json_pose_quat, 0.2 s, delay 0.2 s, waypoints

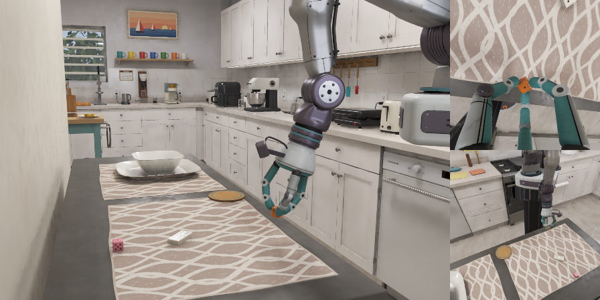R 341 192 62, 28 19 -94, 48 -88 -3, 18, tips 0 -17 122, 12 7 122, -13 8 122. Camera 102 890 291, 44 -88 -16, -89 -45 0
{"arm": {"position": [0.341, 0.192, 0.062], "rotation": [0.057, -0.955, -0.242, -0.161], "gripper": 0.018, "thumb": [0.000, -0.017, 0.122], "index": [0.012, 0.007, 0.122], "middle": [-0.013, 0.008, 0.122]}}

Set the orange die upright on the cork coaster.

{"arm": {"position": [0.418, 0.141, 0.073], "rotation": [0.040, -0.976, -0.135, -0.167], "gripper": 0.003, "thumb": [0.000, -0.014, 0.121], "index": [0.009, 0.005, 0.120], "middle": [-0.008, 0.005, 0.119]}}
